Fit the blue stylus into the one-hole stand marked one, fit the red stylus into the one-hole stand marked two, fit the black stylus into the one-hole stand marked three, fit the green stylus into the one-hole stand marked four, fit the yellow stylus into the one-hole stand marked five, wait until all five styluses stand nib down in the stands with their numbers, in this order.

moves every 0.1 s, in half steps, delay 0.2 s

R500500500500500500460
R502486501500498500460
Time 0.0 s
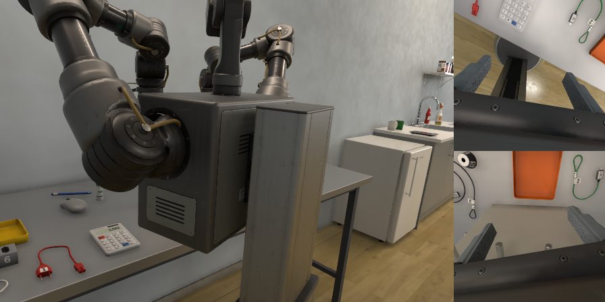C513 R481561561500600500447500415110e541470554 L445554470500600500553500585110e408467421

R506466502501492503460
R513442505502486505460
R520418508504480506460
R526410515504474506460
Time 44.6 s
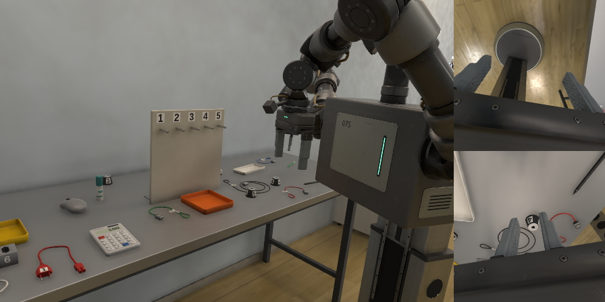C513 R585590655493598482592500462031e611499610 L536554456500600500473500596110e545467397

R498498499 B517499439
B516499445
B513499453
R498500499 B510499463
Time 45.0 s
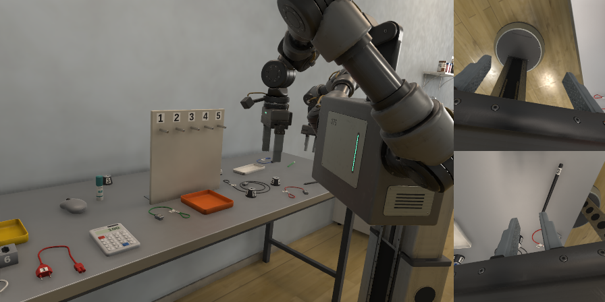C513 R615590656489598483583500444031e631499607 L527554471500600500493500600110e525467410

B507499475
R498500499500498500500 L501500496 B504500486
R496498499
hold
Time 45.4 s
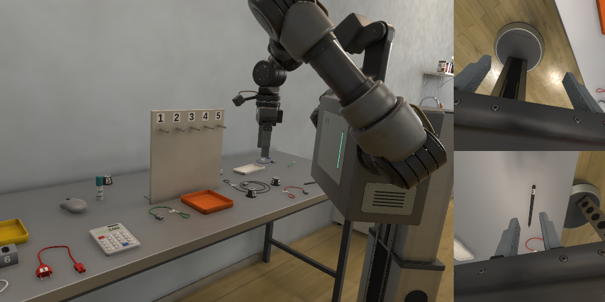C513 R629590655487598485577500436031e638499604 L524554479500600500502500600110e518467417

hold
hold
hold
R490508498497506501500
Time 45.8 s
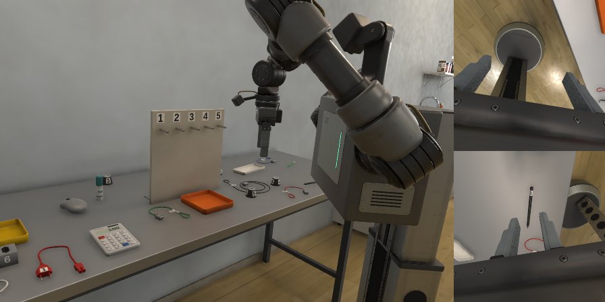C513 R629590654487598485577500436031e639499604 L524554479500600500503500600110e517467417

R480520496496514505500
R483548489493524508500
R489572480491528511500
R494570478491528511500
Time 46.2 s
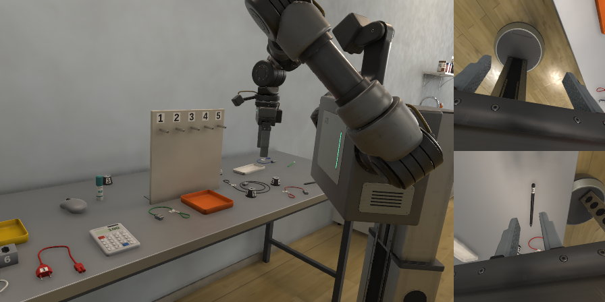C513 R627593654484597484572500431031e639501605 L524554479500600500503500600110e517467417

R499550480493524508500
R499530482495518507500
R496514488498512506500
R498506495
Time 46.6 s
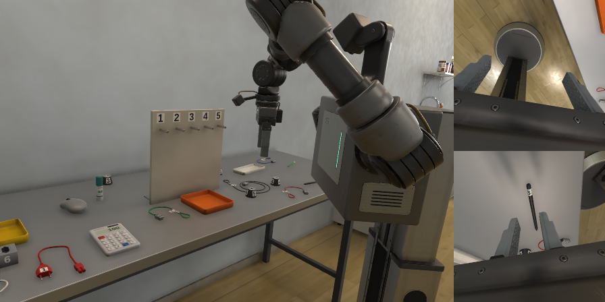C513 R626607649473595481557500418031e646514604 L525554479500600500503500600110e517467417

hold
R500500500
hold
hold
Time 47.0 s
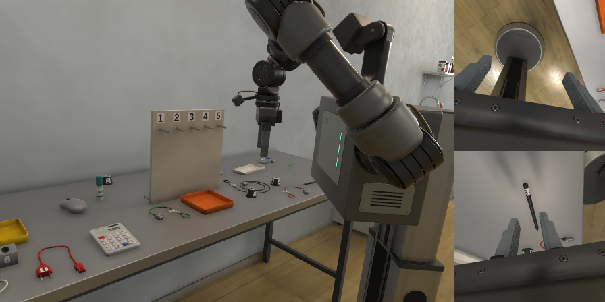C513 R625608648471594482554500416031e649516602 L524554479500600500503500600110e517467417

hold
hold
R500498500
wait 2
R490506492
R480514485
R473530481
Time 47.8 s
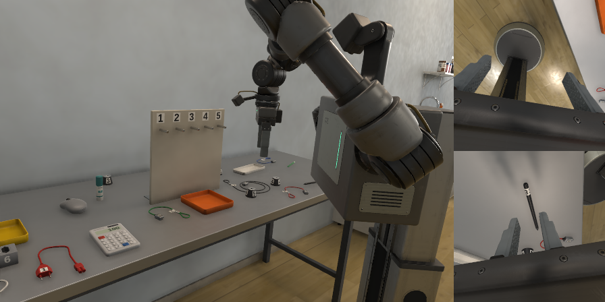C513 R625608648471594482554500416031e649516602 L524554479500600500503500600110e517467417

R474544479
R478550485
R487548490
R493542495
